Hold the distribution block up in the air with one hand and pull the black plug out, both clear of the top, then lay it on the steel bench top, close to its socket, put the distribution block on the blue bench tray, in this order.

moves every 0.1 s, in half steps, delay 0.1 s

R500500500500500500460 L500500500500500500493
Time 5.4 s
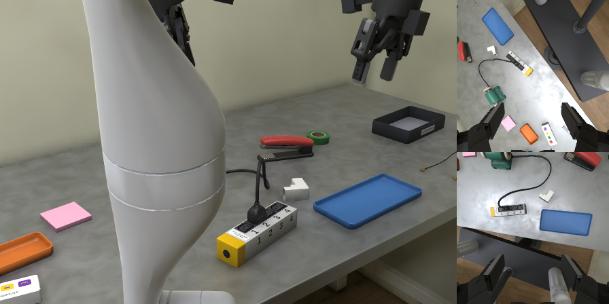C524 R562561465481598501571513570086e643488423 L487549420523596517501518402085e491489332

R500502500499496502460 L501506503501498498500
R499504497500492504460 L503514503501494498500
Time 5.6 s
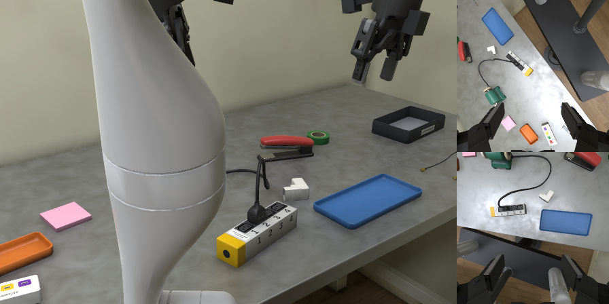C524 R562561465481598500570513570086e643488423 L487549420523596518501518402085e491489332

R500508496498484508460 L506526507502490496500
R499512493499476513469 L508538510503486495500
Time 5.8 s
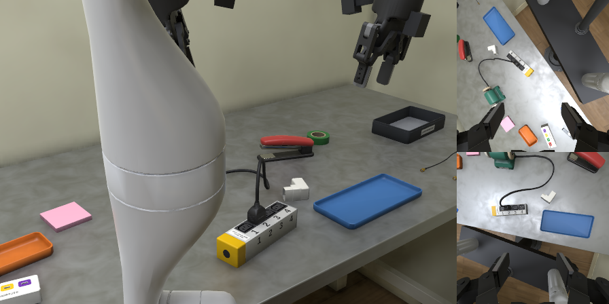C524 R562562465478598499565516574059e645488422 L487552421524595519505518402078e491489331

R498516495498472514500 L509550518502480490500
R497516492500470515500 L511558518503478488500
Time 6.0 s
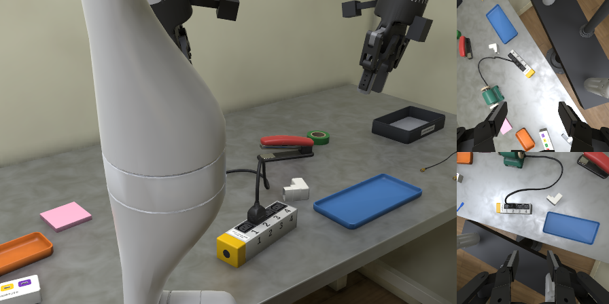C524 R561564464473596495555520581043e646488421 L489558422526594521513518403078e491489331

R497516492501470518500 L513562519503476488500
R498516490501470518500 L514564517505476489500
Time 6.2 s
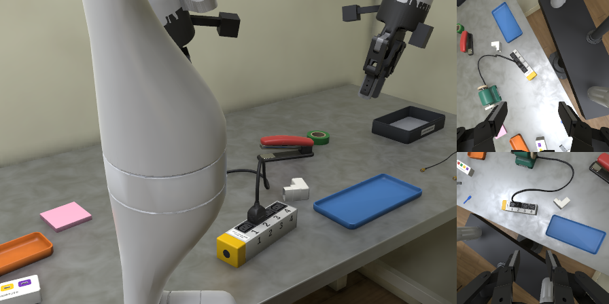C524 R561566463469595493547522586042e647488421 L489563424528593523520518404078e492489331

R499516493501470518500 L513564519505476489500
R497516492502470519500e519502502 L511562518504476486500
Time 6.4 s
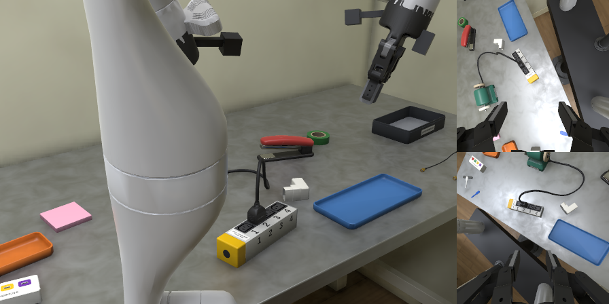C524 R561568462463592488532525592042e649488419 L491572427530591528531518407078e492489331

R499516493501472521500e523502506 L513562519502476486500
R497518492503472521500e519502507 L510564520504476486500
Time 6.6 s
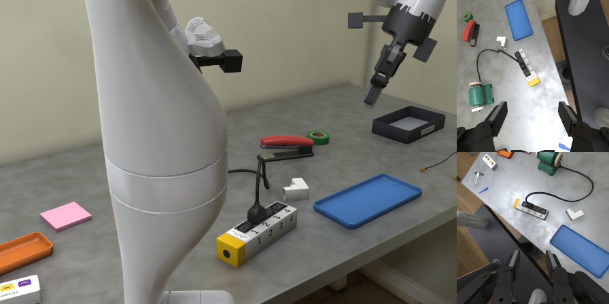C524 R560570461457589485520526595042e651489420 L493579429532590531541516410078e492489332

R499516493504472520500e515502505 L512564521504476486500
R498514490504472520500e514502509 L513562519502476486500
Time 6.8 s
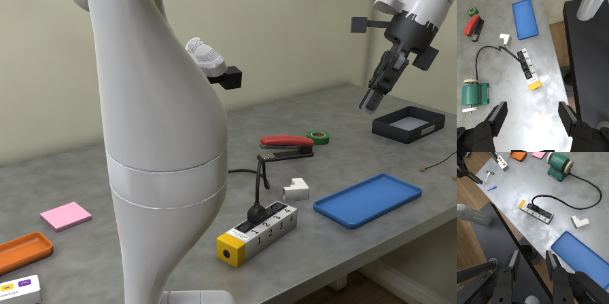C524 R560572460453586481507525597042e653489421 L494586431534588535549515414078e492488335

R499516493506474520500e515502509 L515558520502478486500
R499516493506476520500e513502510 L515556520501480487500
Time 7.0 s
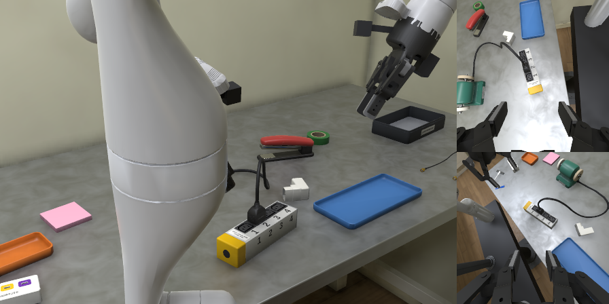C524 R560573460449583479498523597042e654489421 L496592433535586537555512418078e492488336

R499514493506476520500e512502512 L517554521501480487500
R499514493506478520500e511502514 L518554524502480486500
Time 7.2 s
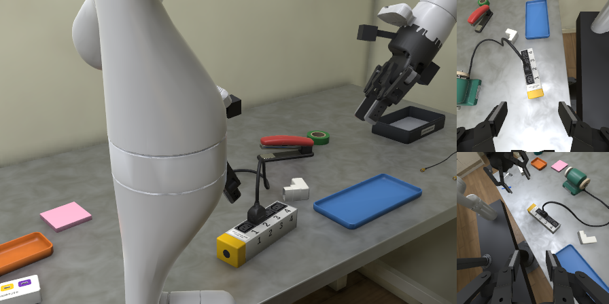C524 R560575459444579475484519597042e656489423 L498599436537584540563509423078e491488343

R497514492506478520500e508502515 L518552524502480486500
R498514495508478521500e508502517 L518548524500482485500
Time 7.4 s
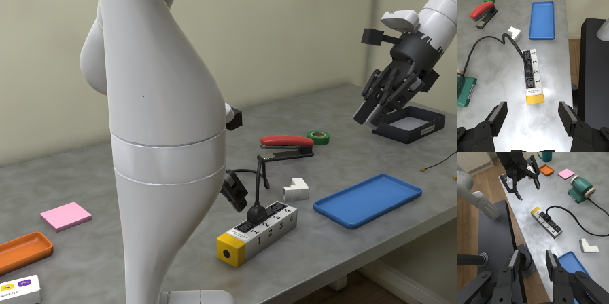C524 R560576458441576473477517596042e656489424 L499604438538582542568506427078e491488346

R499514493508480521500e506502516 L519544522501484487500
R499514493509482519500e500500513 L515540520502488492500
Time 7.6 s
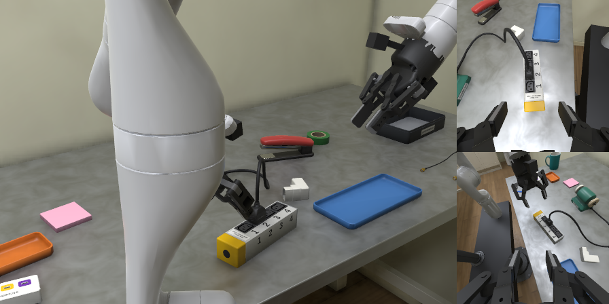C524 R559578457437572470468511594042e657489426 L502609441540580545573502432078e491488353

R499512493509482518500e490498511 L516534518500494496500
R500510496507486514500e486498507 L514526517e489506537
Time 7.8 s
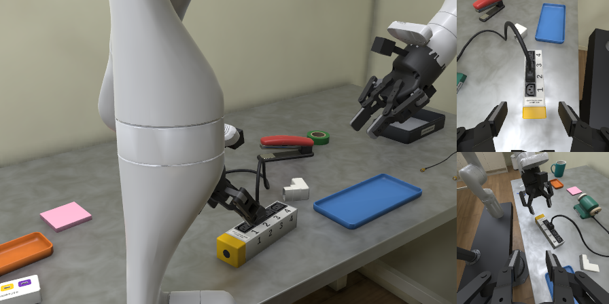C524 R559580456434568468459504591042e656489428 L504614443540579546576500435078e490489361

R499506497504492511500 L512518512
R498504499502496505500 L504510506
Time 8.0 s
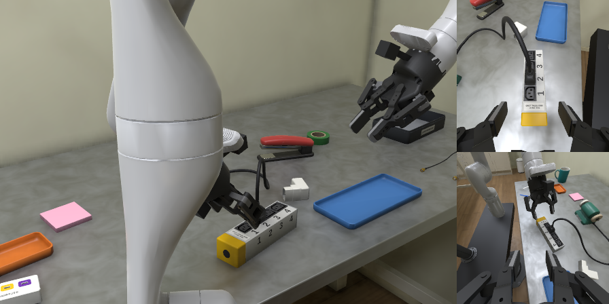C524 R559580456432565466456500590042e655489429 L505616445540579546576500435078e489489364

hold
hold
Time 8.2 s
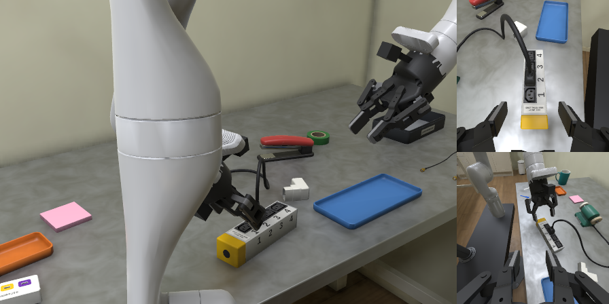C524 R559581456432565466455500589042e654489429 L505617445540579546576500435078e489489365

hold
L508512506
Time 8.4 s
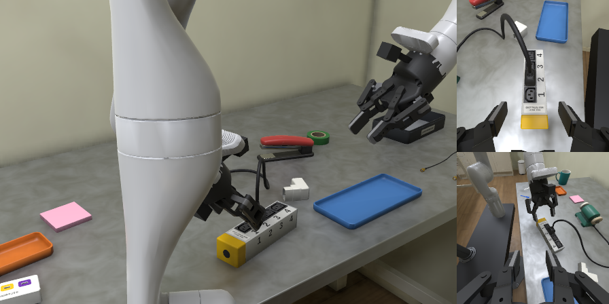C524 R559581456432565466455500589042e654489429 L505617445540579546576500435078e489489365

L514526513501498498500
R502500501 L520540518
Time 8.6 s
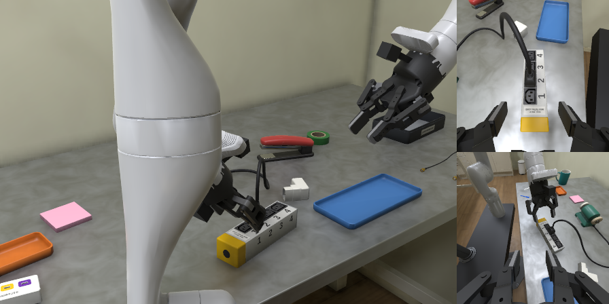C524 R559581456432565466455500589042e654489429 L506619446540579546576500435078e489490366

L520542523503500499492
L523540522
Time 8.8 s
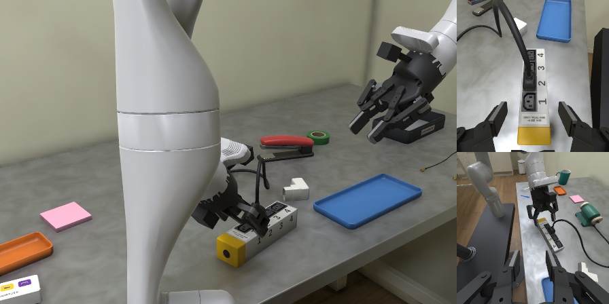C524 R559581456432565466455500589042e654489429 L509624449541579547576500435078e488492376

L516532518
L511522514
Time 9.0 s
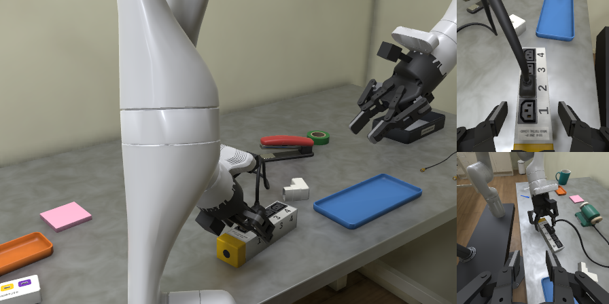C524 R559581456432565466455500589042e654489429 L511627450541578547576500435073e488493379

L507514510
L505506504
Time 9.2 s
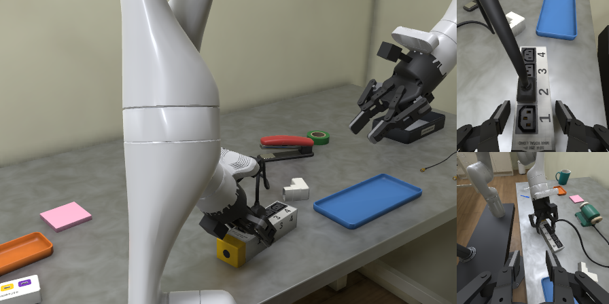C524 R559581456432565466455500589042e654489429 L512630452541578547576500435070e488495384

L502502501
hold
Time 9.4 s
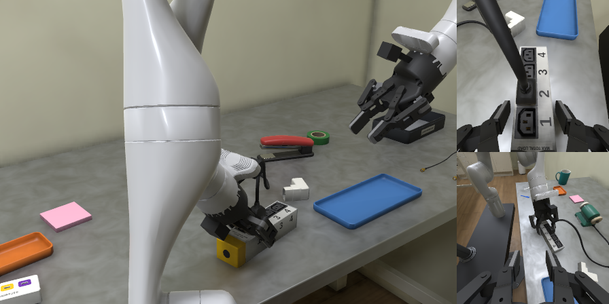C524 R559581456432565466455500589042e654489429 L512630452541578547576500435070e488495385

L499500502500498500460
L500500500500498500460
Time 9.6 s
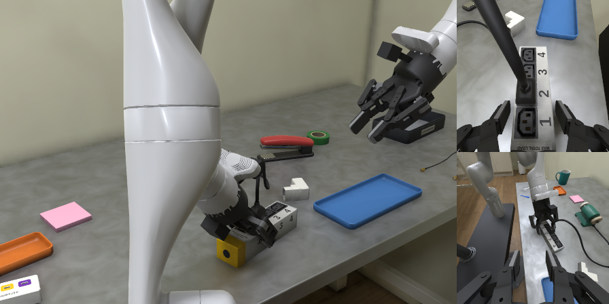C524 R559581456432565466455500589042e654489429 L512630452541578547576500435070e488495385

L500500500500500500460
hold
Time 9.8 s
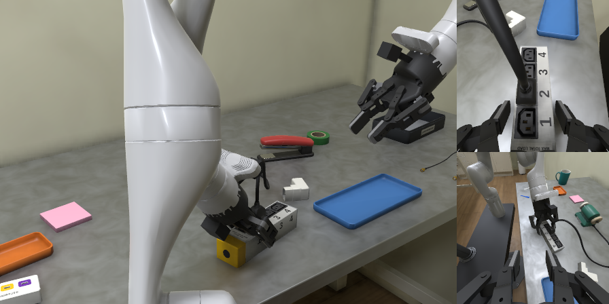C524 R559581456432565466455500589042e654489429 L512630452540578547576500435070e488495385

hold
L500500500500500500460
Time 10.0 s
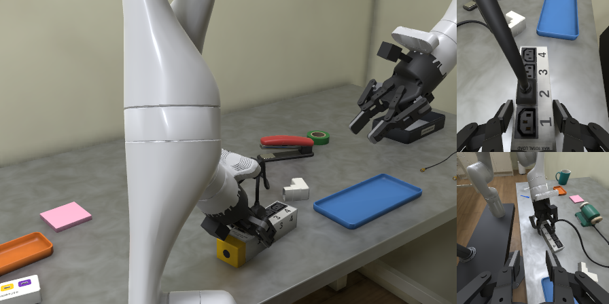C524 R559581456432565466455500589042e654489429 L512630452540578547576500435050e488495385

L500500500500500500460
L499500502500500500490
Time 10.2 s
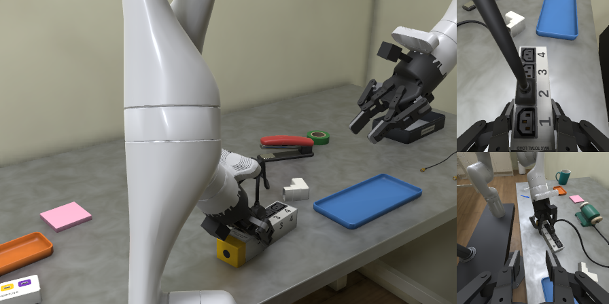C524 R559581456432565466455500589042e654489429 L512630452541578547576500435049e488495385

L499500502500500500490
L499500502500500500490
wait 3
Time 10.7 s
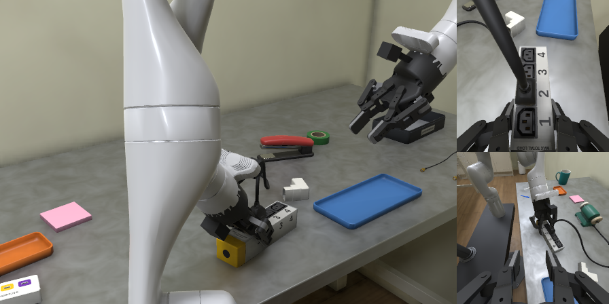C524 R559581456432565466455500589042e654489429 L512630452541578547576500435049e488495385

L500500500
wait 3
R494504499 L500488500
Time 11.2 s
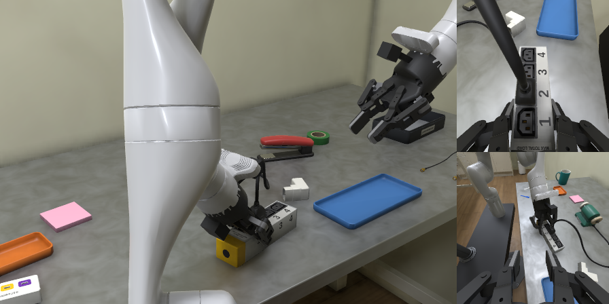C524 R559581456432565466455500589042e654489429 L512630452541578547576500435049e488495385

R490508498 L500474500
R485512495 L504458502503506499500e510484459
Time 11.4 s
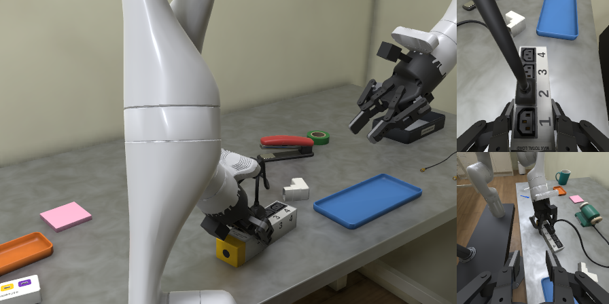C524 R558581456432565466455500589042e653489429 L512630452540578547576500435049e488495384

R481514498 L510450498502514496500
R475518497 L521442497504522495500
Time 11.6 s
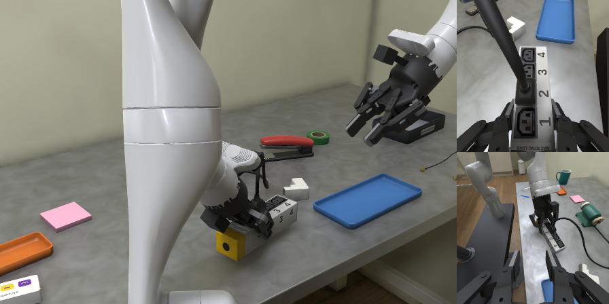C524 R557582456432565466455500589042e651489429 L512625452541578547575500434049e489493380

R471522495 L533438495504528495500
R469522495 L545442492505530494500
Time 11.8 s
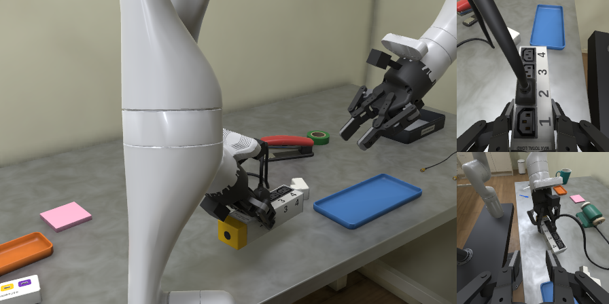C524 R553585455432565466455500589042e642488428 L515618451548577543567499426049e489491373

R474518495 L553450491506530492500
R479516497 L553462491506526492500
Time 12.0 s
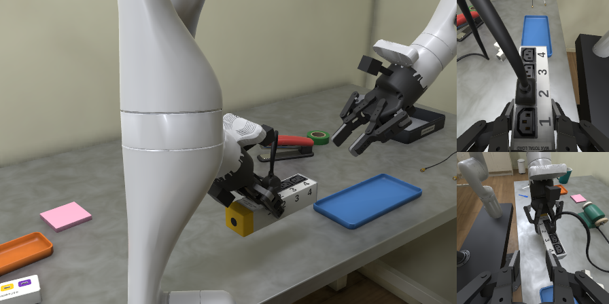C524 R550587455432565466455500589042e636488428 L521612450554575538559499419049e489491371

R483514499 L545470494506522492500
R487510499 L533478495505516494500
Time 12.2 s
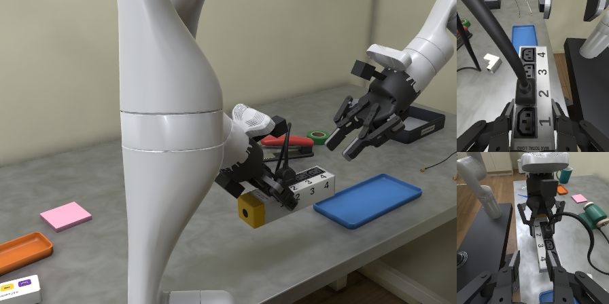C524 R548589454432565466455500589042e631488427 L526608450559573535551500414049e490491371

R492506498 L521486497504510495500
L510492498
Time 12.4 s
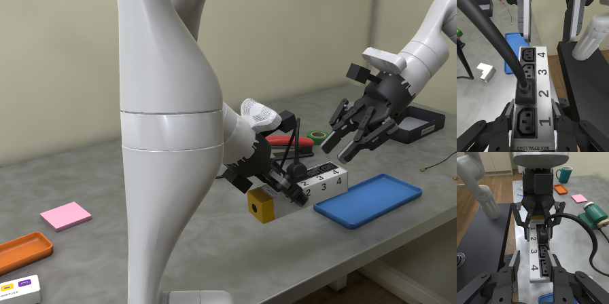C524 R547589454432565466455500589042e630488427 L529607449562571533547500412049e490491372

R498500499
L500498500
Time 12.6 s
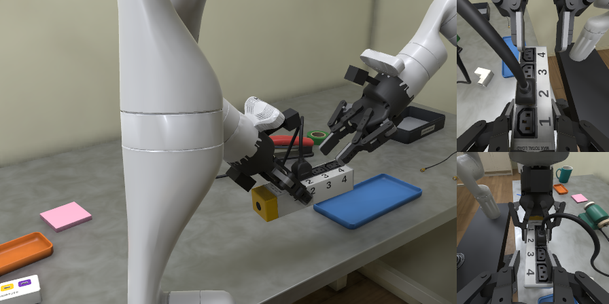C524 R546590454432565466455500589042e629488427 L530606449563570532545500411049e490491372

hold
hold
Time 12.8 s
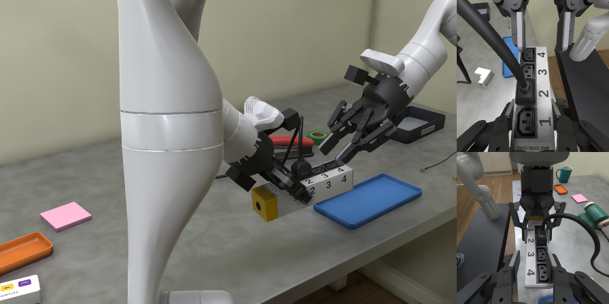C524 R546590454432565466455500589042e629488427 L530606449563570532545500411049e489491372

R488504503
R475508506499498502500
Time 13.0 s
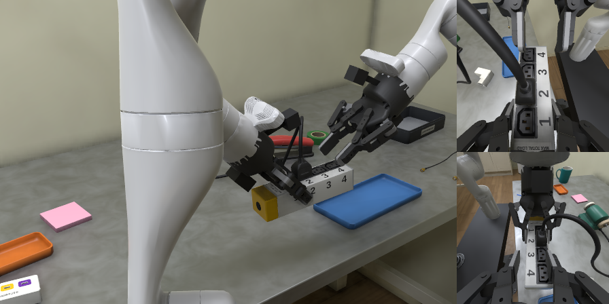C524 R546590454432565466455500589042e629488427 L530606449563570532545500411049e489491372

R463516503
R456518499e426514494
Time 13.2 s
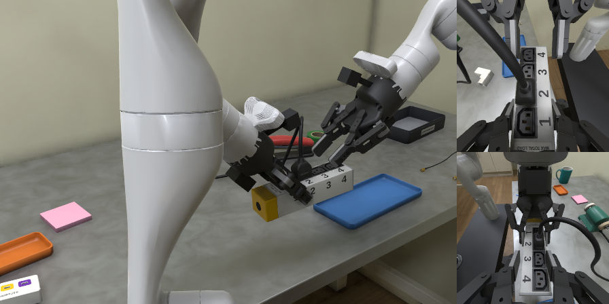C524 R542591455432565465454500589042e623489427 L530606449563570532545500411049e489491372

R460518492500500500497
R467514489
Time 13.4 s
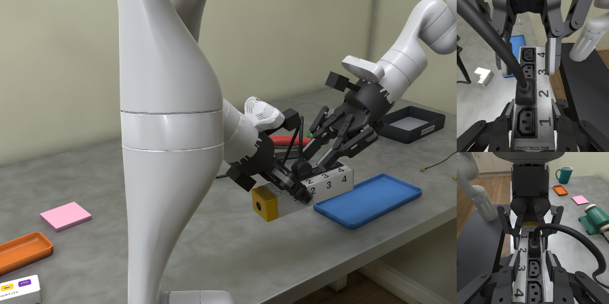C524 R536594454432565465454500589042e612491426 L530606449563570532545500411049e490491372

R477510492
R484508492
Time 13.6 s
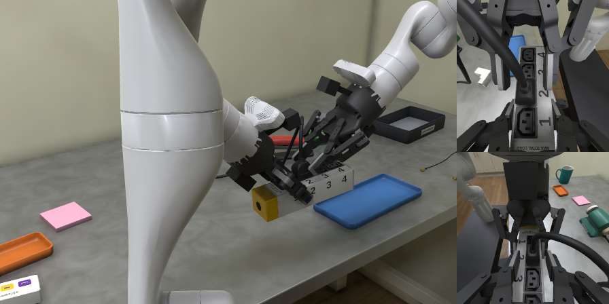C524 R534595453432565465454500589042e609491426 L530606449563570532545500411049e490491372

hold
R499502497
